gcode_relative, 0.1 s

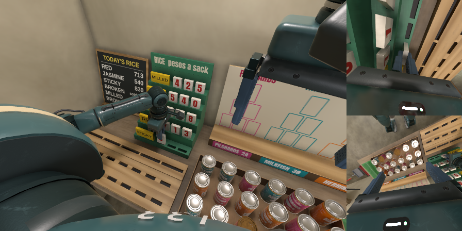R 288 3 471, 0 0 -100, 0 100 0, 110. L 442 347 84, 0 0 -100, -99 -17 0, 11. Base. Head 34 43. Camera 98 47 624, 60 41 -68, 56 -83 0

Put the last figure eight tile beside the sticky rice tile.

T2 G91 G1 X0.0 Y0.1 Z-4.3 A0.0 B0.0 C0.0 S6.1
